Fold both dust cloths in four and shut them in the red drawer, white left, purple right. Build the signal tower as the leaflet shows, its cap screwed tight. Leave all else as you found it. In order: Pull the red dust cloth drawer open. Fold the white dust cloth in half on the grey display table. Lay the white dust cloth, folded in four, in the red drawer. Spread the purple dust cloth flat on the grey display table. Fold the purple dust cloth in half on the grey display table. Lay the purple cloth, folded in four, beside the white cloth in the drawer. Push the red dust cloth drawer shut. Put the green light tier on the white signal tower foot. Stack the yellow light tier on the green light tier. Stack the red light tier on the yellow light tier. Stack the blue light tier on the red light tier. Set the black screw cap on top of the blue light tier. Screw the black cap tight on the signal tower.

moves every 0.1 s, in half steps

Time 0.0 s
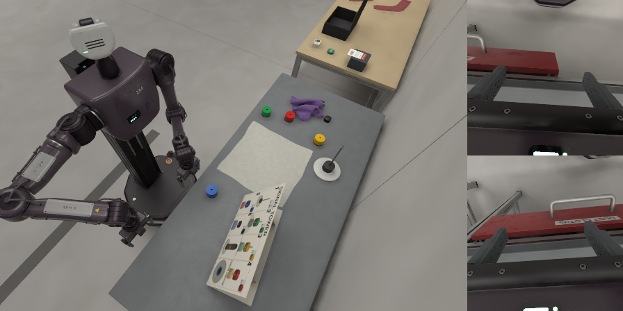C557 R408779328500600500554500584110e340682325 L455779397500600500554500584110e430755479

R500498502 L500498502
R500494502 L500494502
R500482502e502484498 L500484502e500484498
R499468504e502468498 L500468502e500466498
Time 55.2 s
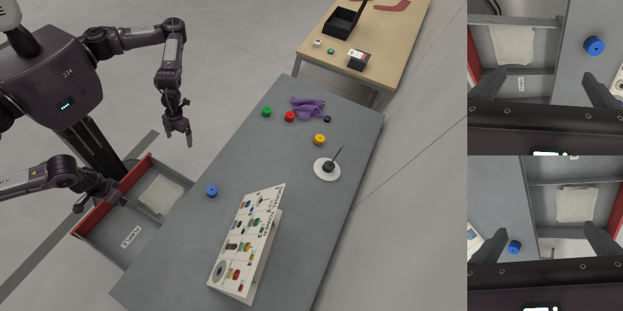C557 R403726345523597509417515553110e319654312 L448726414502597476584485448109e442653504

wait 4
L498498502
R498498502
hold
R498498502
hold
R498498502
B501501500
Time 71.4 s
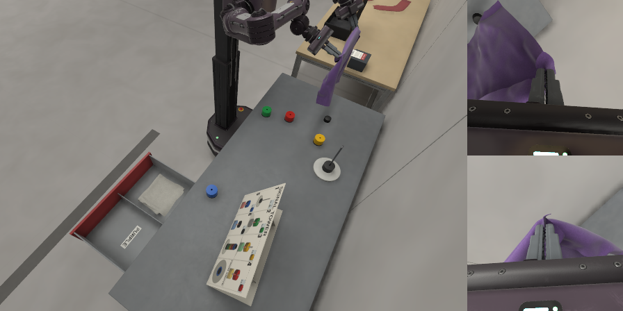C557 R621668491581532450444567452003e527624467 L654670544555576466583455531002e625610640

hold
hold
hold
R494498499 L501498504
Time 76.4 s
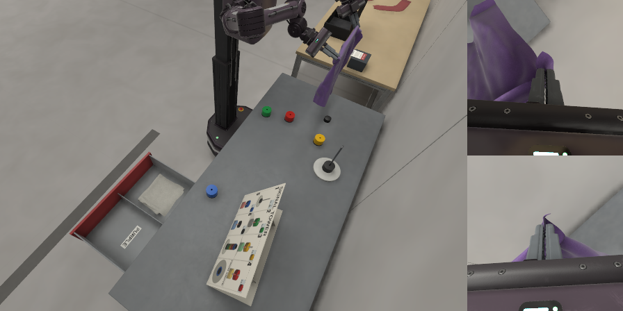C557 R618668487581531451445568452003e518619467 L656670549554576465584455530002e625612646

R496500497 L499498504500498500500 B500496500
B499488500
B498480501
B497473501
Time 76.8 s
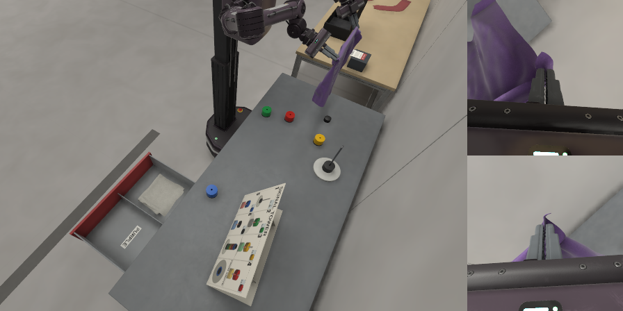C557 R616668485581531451444567451003e515619463 L654671546554577465584455531002e622612642

B496467501
B495461501
B495455502
B495450502
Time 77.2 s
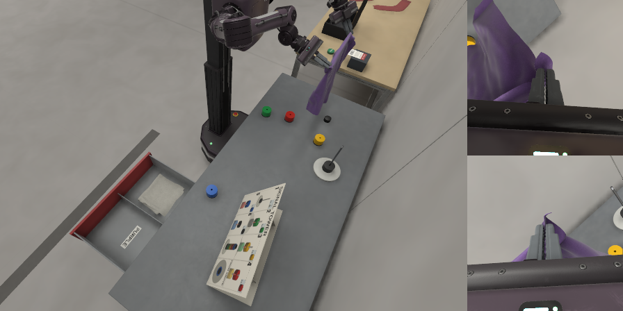C557 R605668471581531451445568451003e505619450 L643670532554576465584455531002e611612629

B494446502
B493442501
B493439502
B493438502
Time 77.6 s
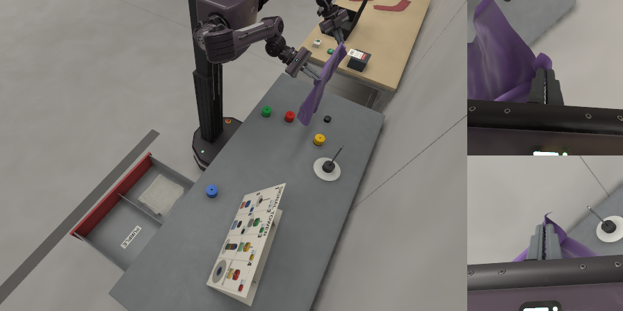C557 R590668451582531452445568451003e490619429 L627670513554577466583455532002e594612609

B493438502
B493438502
B494439502
B494440502
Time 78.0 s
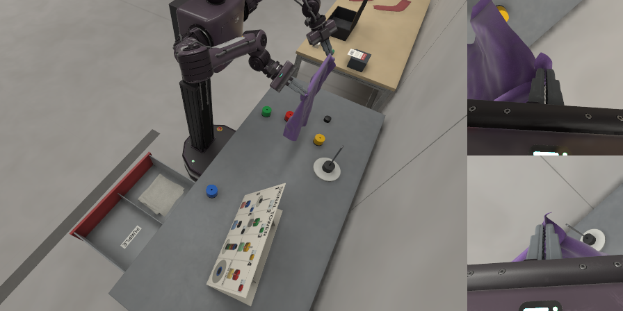C557 R573668430582531452445568451003e473619407 L610670491555576466583455532002e577612588

B494443502
B494447502
B494452501
B495457501
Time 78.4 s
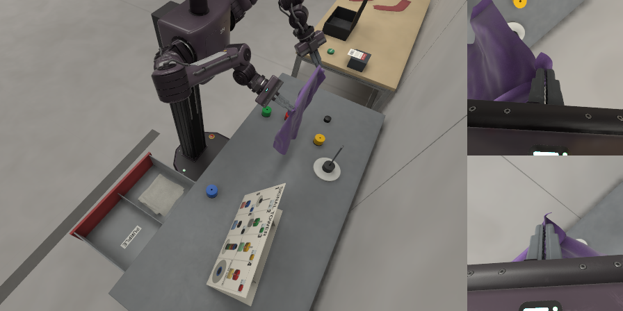C557 R558668410582531453446568450003e459619388 L595670472555577467583455533002e562612569

B496463502
R500500502498504502500 B497470502
B498477501
B498484500
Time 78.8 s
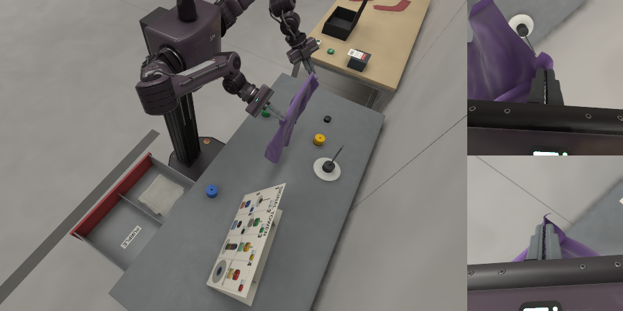C557 R550668400582531452445567450003e453618378 L587670462555576467583455533002e553612559

L503500509 B499491500
hold
hold
hold
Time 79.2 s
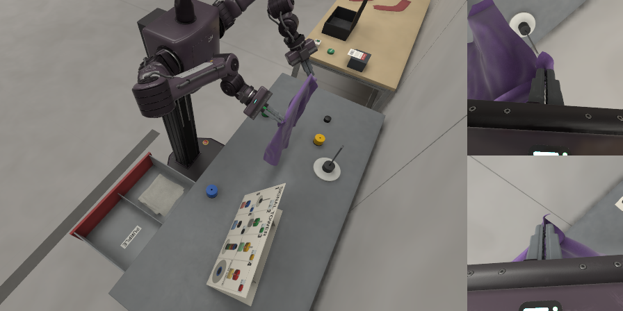C557 R549668398582531452445567450003e451618376 L586670461555576467583455533002e552612557

hold
hold
hold
R496498501500500500500 L496498499500500500500
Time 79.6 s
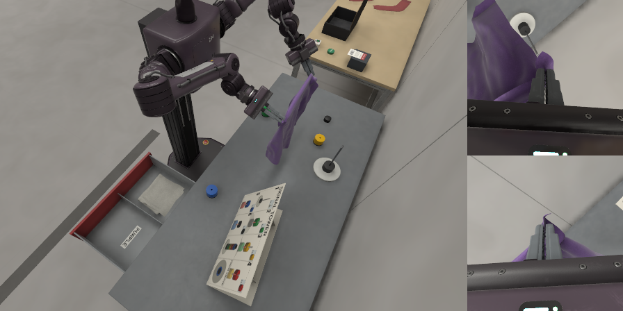C557 R549668398582531452445567450003e451618376 L586670461555577467583455533002e552612557

L498498502
hold
hold
hold
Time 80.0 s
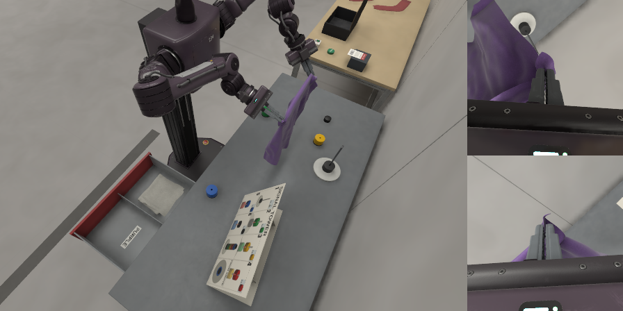C557 R549668399582531453446567450003e451618376 L586670461555577466583455533002e552612557

hold
hold
hold
hold
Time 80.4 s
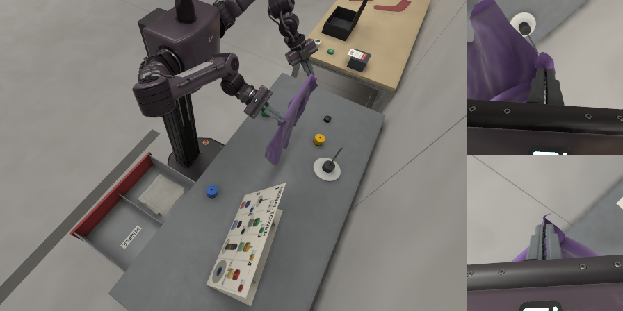C557 R549668399582531453446567450003e451618376 L586670460555577466583455533002e552612557

hold
hold
hold
hold
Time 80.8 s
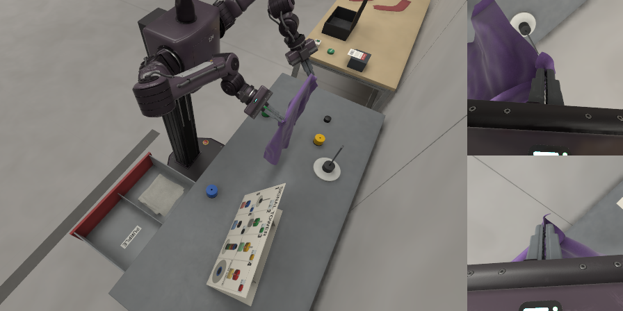C557 R549668399582531453446567450003e451618376 L586670460555577466583455533002e552612557

hold
hold
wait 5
R495500495500502500508
R493500493
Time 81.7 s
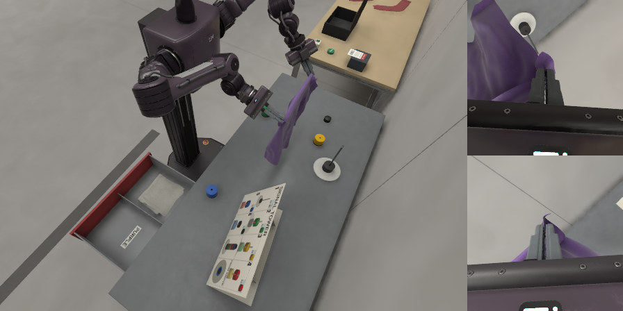C557 R549668398582531453445567450003e451619376 L586670460555577466583455533002e552612557

R493500493
R493500493
R491500493
R491500493
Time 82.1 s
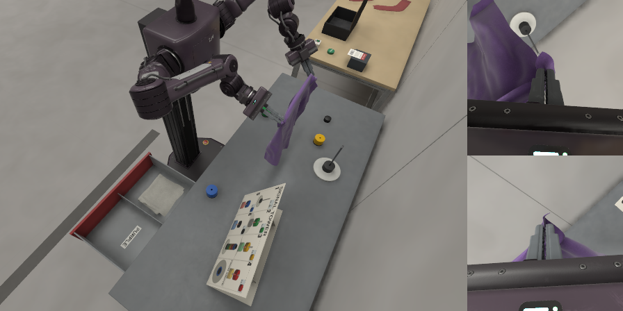C557 R548668398582531453446568450003e449620375 L586670460555577466583455533002e552612557

R493498493
hold
hold
hold
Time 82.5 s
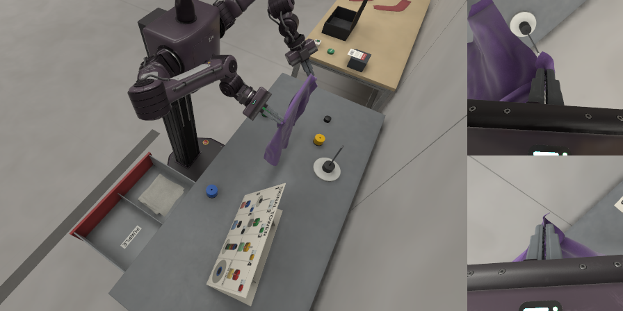C557 R548668397582531453446568450003e448620374 L585670460555577466583455533002e552612557

hold
hold
hold
hold
